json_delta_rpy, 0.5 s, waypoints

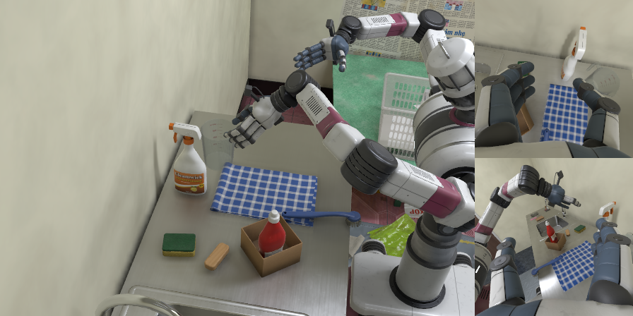R 481 -203 387, 34 94 -7, 91 -34 -24, 126, tips 0 -75 145, 23 74 147, 0 74 147, -23 74 147. L 689 95 333, 74 8 -67, 10 -100 -1, 63, tips 0 41 145, 23 -40 147, 0 -40 147, -23 -40 147. Camera 479 1311 1317, 12 -74 -66, -98 -18 2

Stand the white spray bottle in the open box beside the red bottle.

{"right": {"position": {"x": -0.1, "y": -0.2, "z": 0.0}}, "left": {"position": {"x": 91.9, "y": -63.1, "z": -17.9}, "rotation": {"roll": -0.5, "pitch": 0.8, "yaw": -5.8}, "grip": 0.51, "index": {"index_x": 0.0, "index_y": 0.2, "index_z": 0.0}, "middle": {"middle_x": 0.0, "middle_y": -0.3, "middle_z": 0.0}, "ring": {"ring_x": 0.0, "ring_y": 0.1, "ring_z": 0.0}}}
